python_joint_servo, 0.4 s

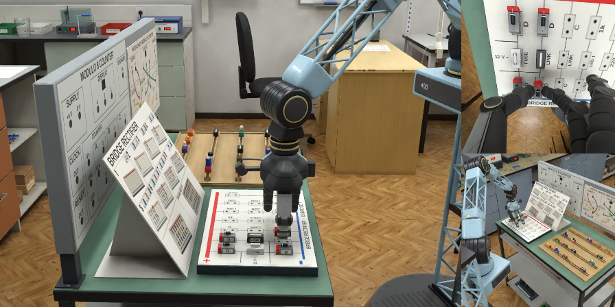R joints -40 56 -22 85 25 45 115, 745 335 68, -1 -2 -100, -28 -96 2, 10, tips 0 -18 174, 30 99 175, 0 16 176, -30 98 175. Torso joints 620. Camera 1096 1321 630, -22 -91 -35, -97 23 -1
arm.servo_j([-0.700, 0.976, -0.379, 1.476, 0.433, 0.790, 2.015])
arm.gripper.move(0.010)
arm.move_thumb(0.000, -0.018, 0.174)
arm.move_index(0.030, 0.099, 0.175)
arm.move_middle(0.000, 0.016, 0.176)
arm.move_ring(-0.030, 0.098, 0.175)
torso.move(0.620)

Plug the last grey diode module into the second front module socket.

arm.servo_j([-0.701, 0.972, -0.377, 1.489, 0.435, 0.775, 2.011])
arm.gripper.move(0.000)
arm.move_thumb(0.000, 0.016, 0.155)
arm.move_middle(0.000, -0.034, 0.143)
arm.move_ring(-0.030, 0.099, 0.175)
